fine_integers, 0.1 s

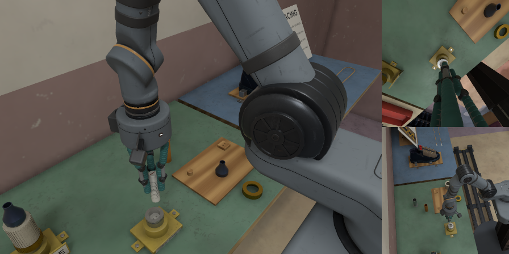R 477 43 149, 1 -1 -100, -9 -100 0, 20. Camera 110 302 620, 56 -59 -58, -74 -68 -2
47706,4326,14879,31332,-1418,85,1975

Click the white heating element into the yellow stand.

47532,5230,14260,31401,-1428,66,1188
